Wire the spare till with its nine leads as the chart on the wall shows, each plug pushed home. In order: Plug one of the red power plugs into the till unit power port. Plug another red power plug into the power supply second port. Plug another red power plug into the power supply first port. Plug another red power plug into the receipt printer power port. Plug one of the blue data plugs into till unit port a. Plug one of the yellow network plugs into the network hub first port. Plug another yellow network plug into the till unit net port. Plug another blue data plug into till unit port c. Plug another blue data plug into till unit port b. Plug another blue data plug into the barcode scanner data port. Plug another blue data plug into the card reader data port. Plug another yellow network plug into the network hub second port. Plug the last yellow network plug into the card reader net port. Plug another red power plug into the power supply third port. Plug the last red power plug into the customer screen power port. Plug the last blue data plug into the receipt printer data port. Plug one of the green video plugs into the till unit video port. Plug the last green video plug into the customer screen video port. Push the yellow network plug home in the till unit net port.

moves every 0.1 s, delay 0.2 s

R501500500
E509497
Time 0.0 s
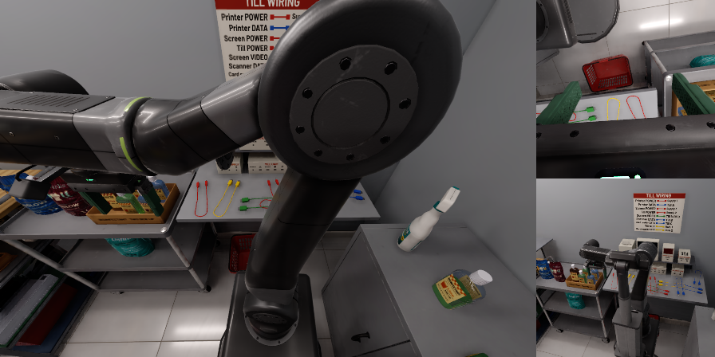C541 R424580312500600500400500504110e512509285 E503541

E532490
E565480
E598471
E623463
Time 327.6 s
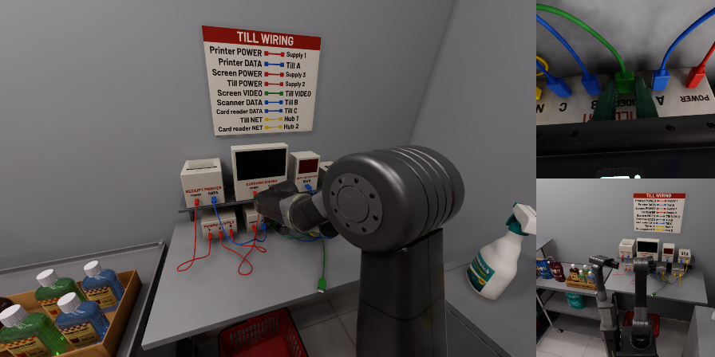C524 R504619400486587548404501472020e532524293 E560524

R501498500501500500500
hold
R500500498
hold
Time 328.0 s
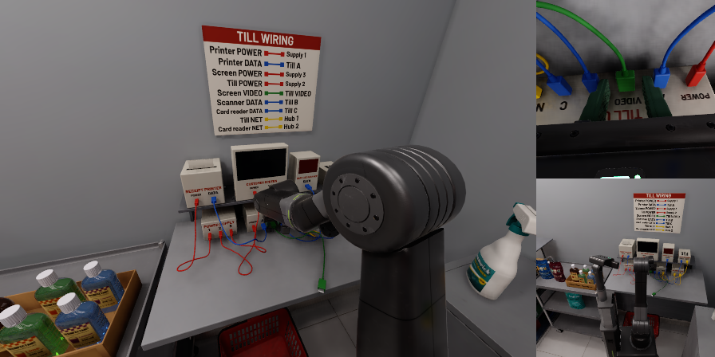C524 R504618400486587548404500472039e532524293 E560524

R503494495
R509484487
R513477476500497500500
R515475465500492500500
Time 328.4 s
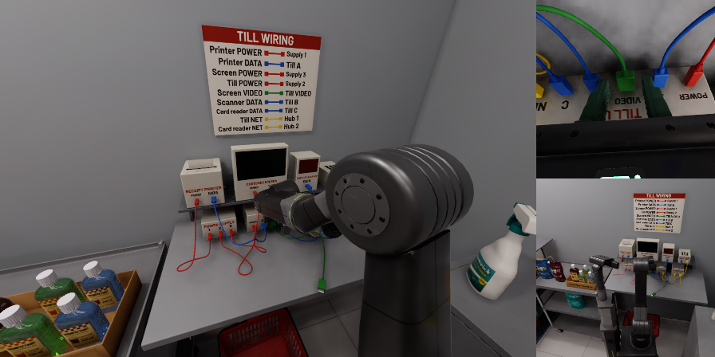C524 R505615397486587548404500472039e534522289 E560524

R513475461500485500500
R509477464500477500500
R508481470499472500500
R508485473499471500500
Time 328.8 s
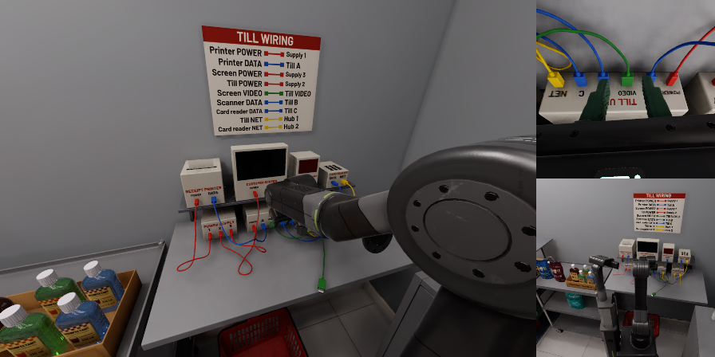C524 R510605382476586544413501451039e543517273 E560524

R509488473499471500500
R510491473499471500500
R511496475500470500500
R513499476500470500500
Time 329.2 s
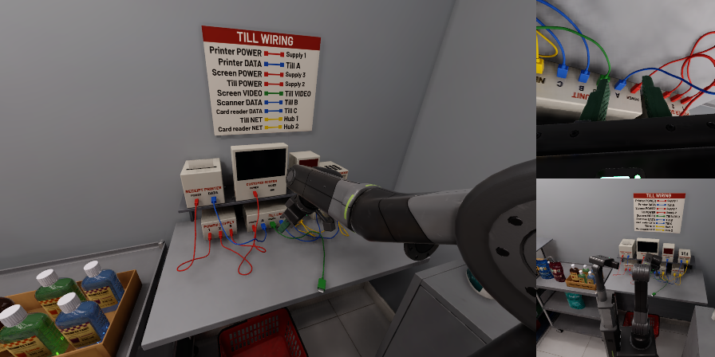C524 R514599370460587529442500418039e547516266 E560524

R514501477499471500500
R515504479499471500500
R516506480499470500500
R517507480499471500500
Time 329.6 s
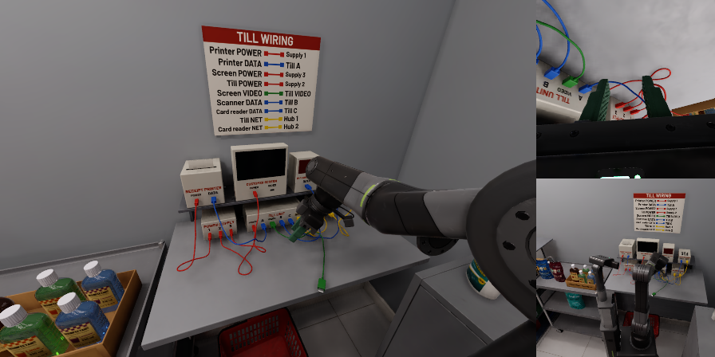C524 R520600360451587509483501401039e548516268 E560524

R518508481500471500500
R519509482500471500500
R520510482499471500500
R522511482499471500500
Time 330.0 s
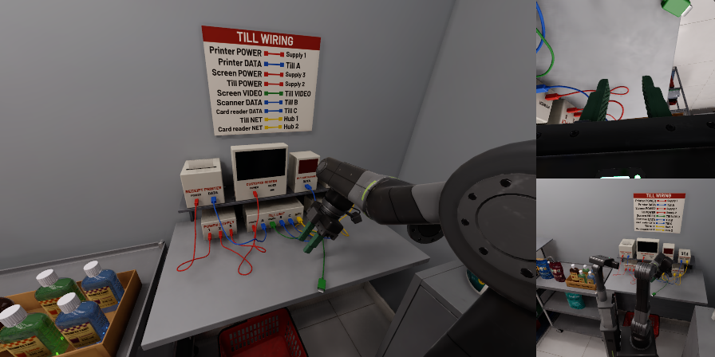C524 R527603353451587489523501403039e548517272 E560524

R523512482500471500500
R525513481500473500500
R524512483500477500500
R520510486500482499500
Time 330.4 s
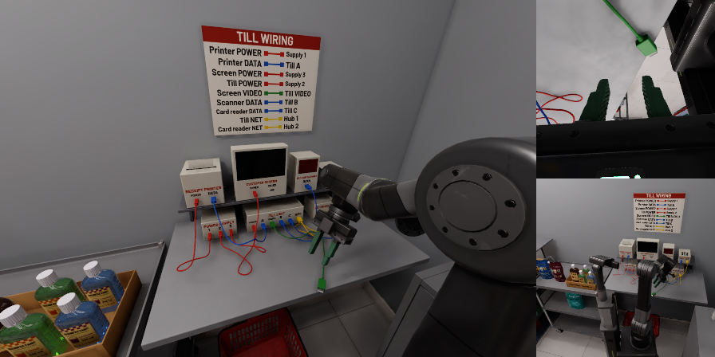C524 R538609344462586467566500425039e549518280 E560524

R513507489500489499500
R506503494500495500500
hold
hold
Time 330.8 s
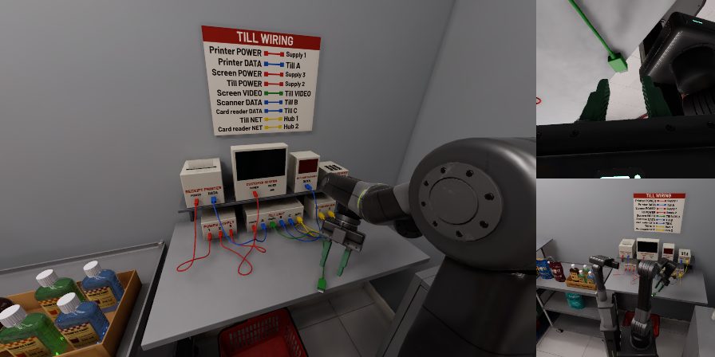C524 R544612340469586461579500438039e549519281 E560524

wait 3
R500500499
hold
R500500499
hold
hold
R496508497500501500500
R492517496
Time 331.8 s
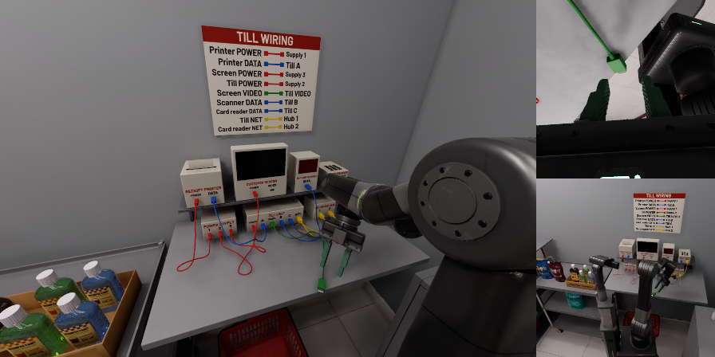C524 R544612340469586460579500438039e549519282 E560524

R491522496
R491521496500501500500
R492517496
R494513497
